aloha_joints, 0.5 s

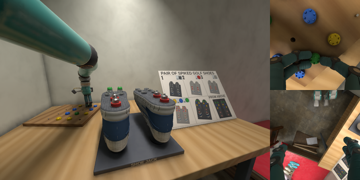R joints 106 60 -48 105 110 -114 -14, 412 -151 347, 0 0 -100, 1 100 0, 126, tips 0 -75 146, 12 74 147, -12 74 147. L joints 83 54 128 44 87 78 1, 355 739 19, 0 -1 -100, 13 99 -1, 15, tips 0 18 129, 12 -15 131, -12 -14 130. Torso joints 456. Base. Head 46 11. Camera 171 67 257, 68 70 -19, 72 -70 0
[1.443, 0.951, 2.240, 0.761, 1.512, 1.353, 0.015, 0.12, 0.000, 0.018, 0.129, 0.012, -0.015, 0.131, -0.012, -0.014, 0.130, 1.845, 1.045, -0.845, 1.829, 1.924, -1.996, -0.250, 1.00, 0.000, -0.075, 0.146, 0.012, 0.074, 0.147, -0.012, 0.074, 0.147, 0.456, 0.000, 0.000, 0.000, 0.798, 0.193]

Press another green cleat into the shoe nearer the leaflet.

[1.590, 0.894, 2.159, 0.931, 1.474, 1.387, -0.075, 0.00, 0.000, 0.014, 0.127, 0.012, -0.011, 0.130, -0.012, -0.011, 0.129, 1.844, 1.046, -0.845, 1.829, 1.923, -1.996, -0.252, 1.00, 0.000, -0.075, 0.146, 0.012, 0.074, 0.147, -0.012, 0.074, 0.147, 0.456, 0.000, 0.000, 0.000, 0.798, 0.193]
